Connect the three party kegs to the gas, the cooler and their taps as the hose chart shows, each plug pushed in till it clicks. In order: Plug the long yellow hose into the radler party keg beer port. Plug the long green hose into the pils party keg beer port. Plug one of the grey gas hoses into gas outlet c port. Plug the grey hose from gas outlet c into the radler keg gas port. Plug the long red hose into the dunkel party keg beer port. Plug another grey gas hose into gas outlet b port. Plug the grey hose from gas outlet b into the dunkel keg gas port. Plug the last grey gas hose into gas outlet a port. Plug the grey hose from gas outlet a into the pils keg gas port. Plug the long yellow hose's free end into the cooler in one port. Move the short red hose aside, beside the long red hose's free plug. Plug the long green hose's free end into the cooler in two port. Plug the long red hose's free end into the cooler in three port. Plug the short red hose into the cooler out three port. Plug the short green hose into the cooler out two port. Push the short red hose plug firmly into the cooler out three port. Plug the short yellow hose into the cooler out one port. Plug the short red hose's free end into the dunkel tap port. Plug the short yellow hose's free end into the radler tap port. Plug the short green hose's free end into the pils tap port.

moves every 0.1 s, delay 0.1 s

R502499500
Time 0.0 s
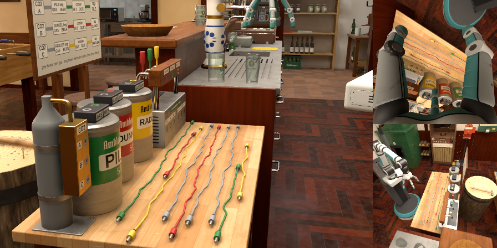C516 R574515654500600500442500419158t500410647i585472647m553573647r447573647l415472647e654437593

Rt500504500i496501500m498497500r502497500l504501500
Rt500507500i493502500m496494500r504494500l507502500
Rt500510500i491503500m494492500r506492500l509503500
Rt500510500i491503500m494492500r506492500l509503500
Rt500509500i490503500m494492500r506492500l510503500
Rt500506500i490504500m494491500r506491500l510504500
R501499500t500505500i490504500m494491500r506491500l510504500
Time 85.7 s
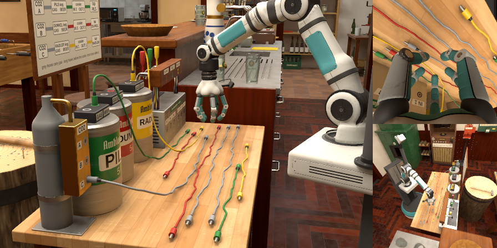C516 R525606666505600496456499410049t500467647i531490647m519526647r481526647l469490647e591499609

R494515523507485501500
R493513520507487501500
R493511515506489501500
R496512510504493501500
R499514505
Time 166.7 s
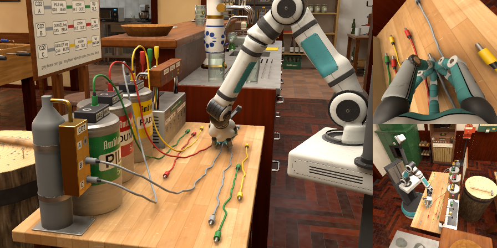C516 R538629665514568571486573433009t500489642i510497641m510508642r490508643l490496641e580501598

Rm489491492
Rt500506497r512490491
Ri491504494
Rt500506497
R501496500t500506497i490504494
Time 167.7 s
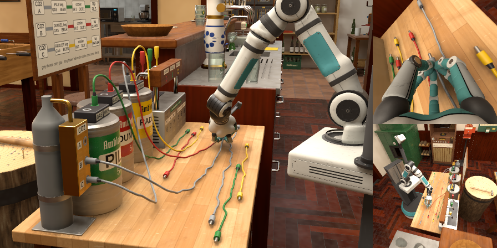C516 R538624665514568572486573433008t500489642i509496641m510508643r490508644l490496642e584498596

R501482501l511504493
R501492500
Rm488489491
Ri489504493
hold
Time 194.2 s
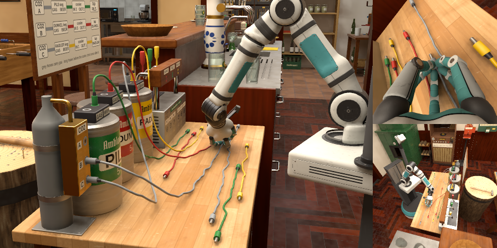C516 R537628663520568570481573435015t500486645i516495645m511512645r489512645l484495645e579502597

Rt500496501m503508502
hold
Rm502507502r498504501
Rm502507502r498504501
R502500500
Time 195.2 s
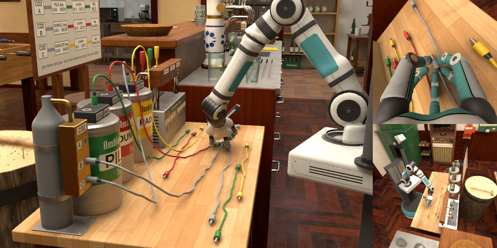C516 R537627663520568570481573434030t500478647i521493647m513519647r486519647l479493647e579501597

R502487500t500497500i503499500m503504500r499501499l497499500
R501485500t500493500i506498500m503501499r497503499l493498500
R501486500t500490500i509497500m504502499r495505499l490497500
R501489500
R501493501
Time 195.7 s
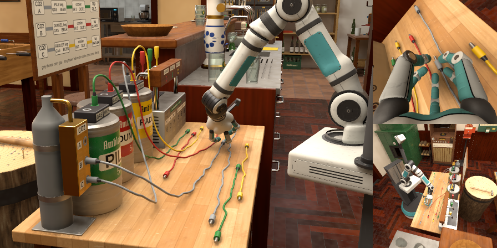C516 R538621663520568570481573434042t500472647i526491646m517525647r484523647l474492647e584498595

hold
R501499500
hold
hold
R503494502494501501500
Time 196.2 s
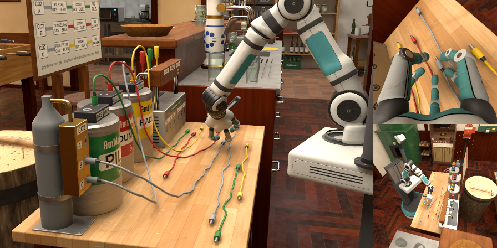C516 R537619663520568570481573435048t500468647i530490647m519526647r481526647l469490647e585498595

R505489503488501502500
R505486504485500504500
R503487503483500505500
R501489503482501505500
R500492503482500505500
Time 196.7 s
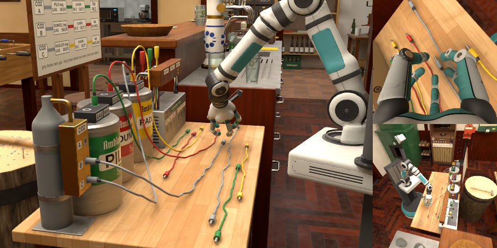C516 R539615664517582554477557421048t500467647i531490647m519526647r481526647l469490647e594493595

R499493503482500506500
R500494502482500506500
R501496502483500505500
R501499502485500505500
R501505502488499504500
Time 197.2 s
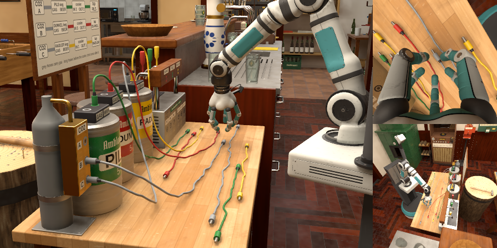C516 R538612664508597525473526407048t500467647i531490647m519526647r481526647l469490647e599492599

R502510502491499503500
R502513502495500502500
R502514502
R501512501
R501508501
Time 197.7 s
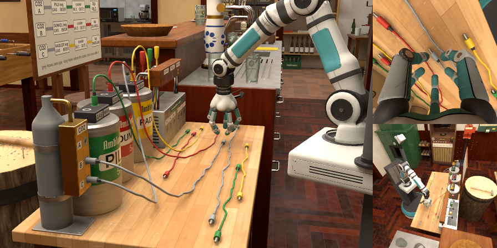C516 R538618665503599511472511405048t500467647i531490647m519526647r481526647l469490647e597494604

hold
R501501500
R501500500
hold
hold
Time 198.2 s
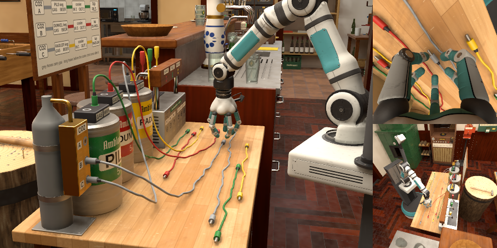C516 R538621665503599511472512405048t500467647i531490647m519526647r481526647l469490647e596495605

R501508499500499500500
R501516498500498500500
R500517498
R500514499
R501511500
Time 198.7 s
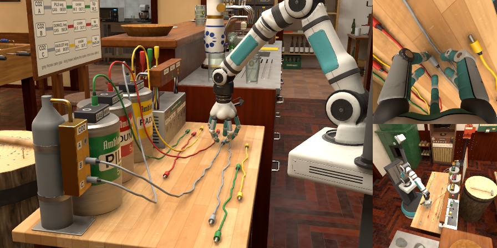C516 R538626665503599511474512404048t500467647i531490647m519526647r481526647l469490647e594497607

R501507500
R502504500
Rt500502500i498501500m499498500r501498500l502500500
R501502499t500506500i495502500m497495500r503495500l505502500
Rt500509500i492503500m495492500r505493500l508503500
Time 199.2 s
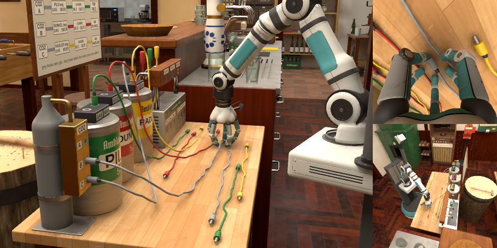C516 R538629665503599512474512404048t500468647i530490647m518526647r481526647l469490647e592498608

Rt500511500i495502500m497495500r503496500l505502500
R501503499500500500500t500507499i495502500m496495500r504495500l506502500
R502504498500500500500t500505499i498501500m499499500r502498500l503501500
R501504497500500500500t500507497i494502497m496494497r504495497l506502497
R501504497501500499500t500508497i493502497m496494497r504494497l507502497
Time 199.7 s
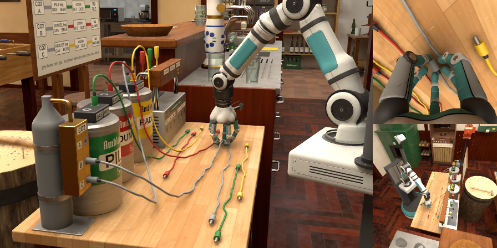C516 R538629665503599514474514404033t500473648i523493647m514519647r486519647l477493647e592498608

R501504498501500499500
R502504498500500500500
R502503499
hold
hold
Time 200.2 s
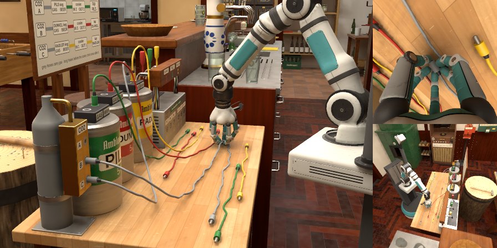C516 R538629665504599516474517405026t500475647i516495644m512516646r489515645l484495644e592498607

R502503498506500498500t500505499i501499501m498498499r501499500l499499501
R501503496513500496500t500504499i502499501m499499499r501500500l498499501
R500501495516500495500t500502499i503499501r500501500l497499501
R501500496517501496500
R501500497517501496500m500501501
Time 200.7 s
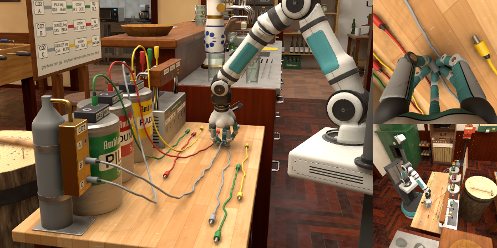C516 R538630664509595531476533409025t500476647i518494645m511515645r488514645l482494645e590497604

R500500497517500495500i501500501r500502501l499500501
R500500497517500495500m501501501l499500500
R501501497517500496500r500502501
R501501497518500496500i501500500m500502501
R501502498517500496500
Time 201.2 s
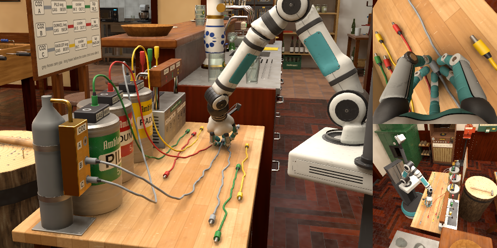C516 R537629663516579559479561423025t500476647i520494646m511515645r488515645l480494645e584499599

R500502499511500497500m500501501
R501502501
hold
hold
hold
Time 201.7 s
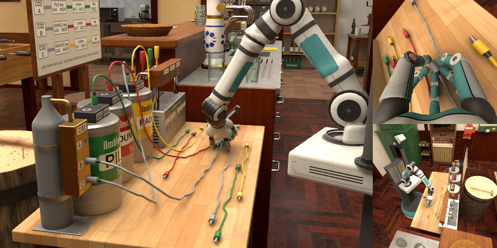C516 R537628662519569570482572434025t500475647i520494646m512514645r489514645l480494645e579501597

Rt500502499i501499500m500503500r499504501l498499500
Rt500500499i503499501m502505501r497505502l497499501
Rt500499500i504498501m503507502r496507502l495498502
Rm503508502l496499501
Rm504509502r495508502
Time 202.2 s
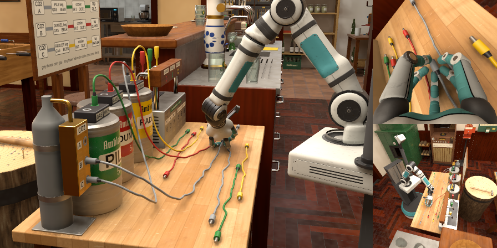C516 R537628662519569570482572433025t500475646i522493646m512514645r489514645l478493646e579501597

Rm504510502r495509503
Rm505511503r494510503
Rt500502500i499501500m503507503r496507503l501500500
Rt500505500i495502500m500502503r500501503l504501500
Rt500505500m500501502r500501502
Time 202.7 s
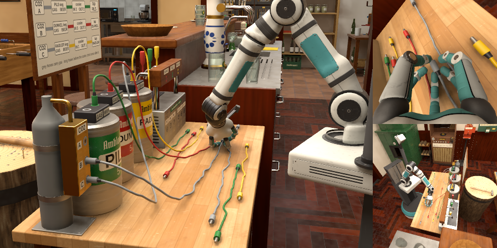C516 R537628662519569570482573434028t500475647i524492647m513516644r488516644l475492646e579501597

Rt500505500i495502500m499500502r501500502l504501500
Rt500501500i499500500m499502501r500502501l501500500
Rt500502499i498501499m498501500r501501500l502501499
Ri497501499m498501500r502500500l502501499
hold
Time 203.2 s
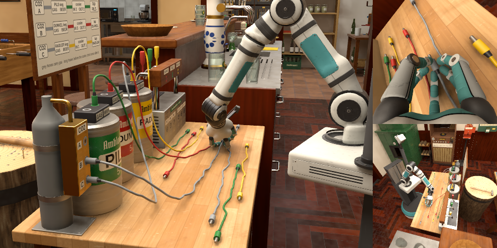C516 R537628662519569570482572433021t500480647i519494647m512513646r488514646l479493646e579501597

hold
hold
hold
hold
Rt500504499i496501498m497499499r503498499l504501499
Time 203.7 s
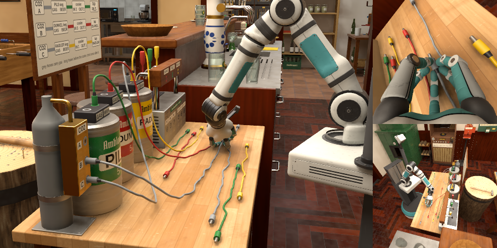C516 R537629662519569570482573434018t500481646i516495646m511512645r489512645l481494646e579502597

Rt500509496i490503494m493493495r507493495l511503495
Rt500513493i483505489m489487490r511487490l517505490
Rt500512493i485505490m489487490r512487489l516505490
Rt500509495
Ri487505492l512504492
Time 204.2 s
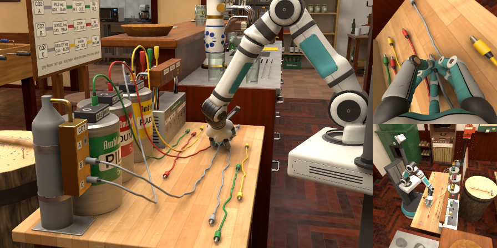C516 R537629663519568570482573434009t500488643i511496643m509509643r490509644l488496643e578502597

hold
hold
R501497500
R501494500
R501488500
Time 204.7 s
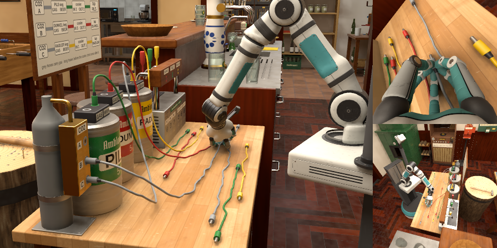C516 R537629663519568571482573434009t500488643i511496643m509509643r490509644l488496643e579502597

R501482500
R501477500
R501475500
R502479500
hold
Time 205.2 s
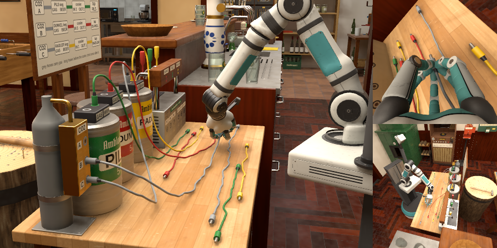C516 R537619662519568571482573434009t500488643i511496643m509509643r490509644l488496643e585497594

R501497501
hold
hold
R494487491498504504500
R486475481496508509500
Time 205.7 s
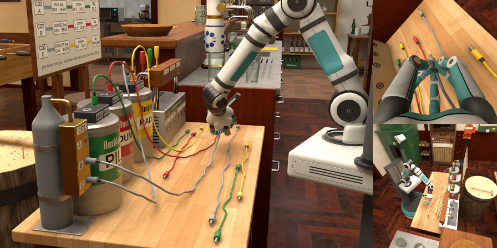C516 R537616663519568571482573434009t500488643i511496643m509509643r490509644l488496643e587496594

R480466474495511512500
R478463472494512513500
R476461471493512513500
R476462471493513513500
R475462471493513513500
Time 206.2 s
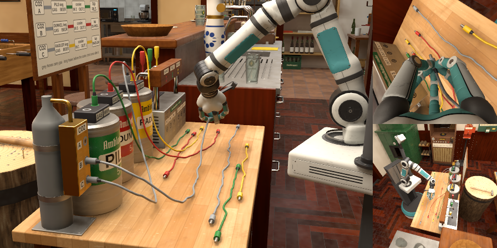C516 R526600649517578560456561434009t500488643i511496643m509509643r490509644l488496643e595491587

R473462471493513514500
R473463471493513514500
R473463470493512513500
R473463471492512513500
R473464471492512514500
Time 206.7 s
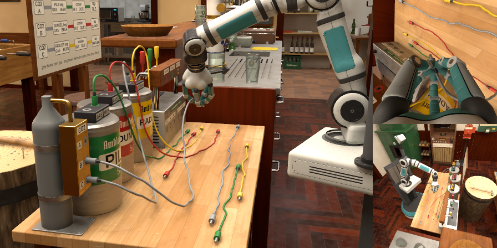C516 R511580632509588547428538442009t500488643i511496643m509509643r490509644l488496643e600490584

R472465471493512514500
R472465471493512513500
R472465471492512513500
R472465471492512513500
R472465471492512514500
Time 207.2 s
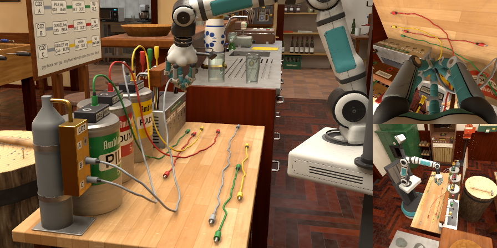C516 R495562616495594534410511457009t500488643i511496643m509509643r491509644l488496642e599490582

R472466471492512514500
R472467472492512514500
R471469472493512513500
R471471472493512513500
R470473471492511514500
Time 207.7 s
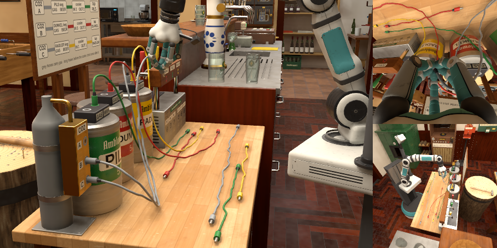C516 R478544600479595524403483480009t500488643i511496643m509509643r491509644l488496642e593492580

R468477472492511514500
R465482473492512514500
R461492474492512514500
R459501475492511513500
R461510478493510512500
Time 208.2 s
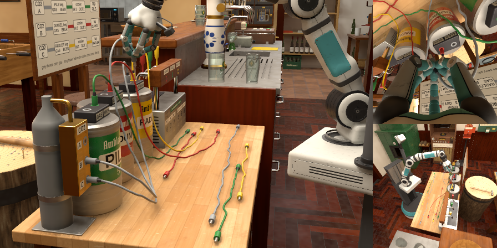C516 R458534584460590518409459506009t500488643i511496643m509509643r491510644l488496642e584496577

R466516482494508510500
R474518487495506508500
R481518491497504506500
R491517495498502503500
R498516499
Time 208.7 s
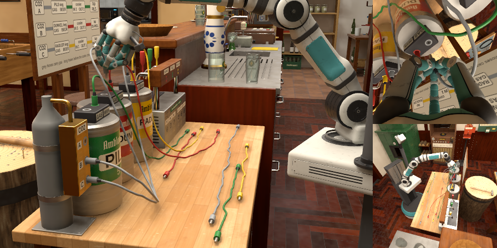C516 R441542575449585516418447523009t500488643i511496643m509509643r491510644l488496642e574503574

R502511501500500501500
R502508501
R502504500
R502502500
R502500500
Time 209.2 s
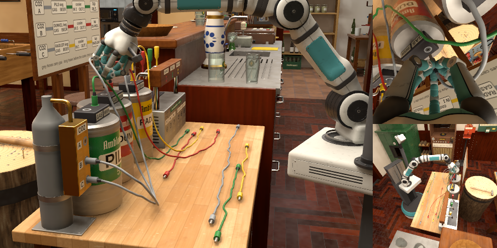C516 R440548575448584516419446523009t500488643i511496643m509509643r491510644l488496642e574503574

hold
hold
hold
hold
R502498501
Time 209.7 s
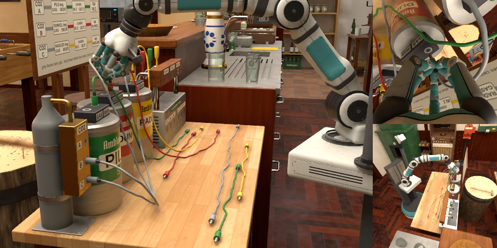C516 R440549575448584516419446523009t500488643i511496643m509509643r491510644l488496642e574502574

hold
hold
hold
R501504501498503500500
R502509501497504501500
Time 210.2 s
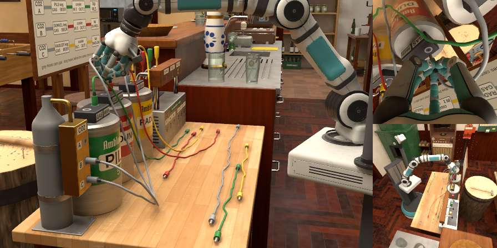C516 R440549575448584516419446523009t500488643i511496643m509509643r491510644l488496642e574502574

R502509501498503501500
R502504501
R501502501
R501502500
R502502500
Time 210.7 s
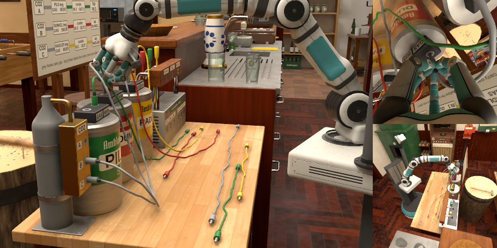C516 R440553575448584515421446528009t500488643i511496643m509509643r491510644l488496642e574502574

R502502500
hold
hold
hold
R501503500500500499500t500511493i483506489m487486488r513485487l516505490
